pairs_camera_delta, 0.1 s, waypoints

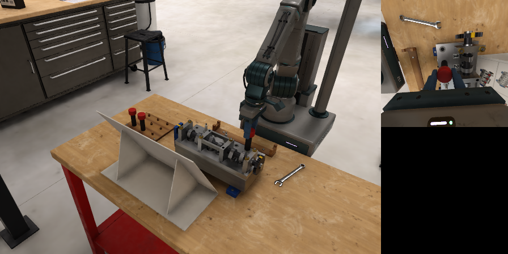R 211 19 1003, -1 82 58, -61 45 -65, 35. Base. Camera 783, 0 -81 -58

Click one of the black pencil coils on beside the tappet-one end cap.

position x=+0 y=+9 z=+9 rotation rx=+0.2 ry=+0.9 rz=+0.0 grip=-10 | base forward=+0 left=+0 turn_left=+0.0
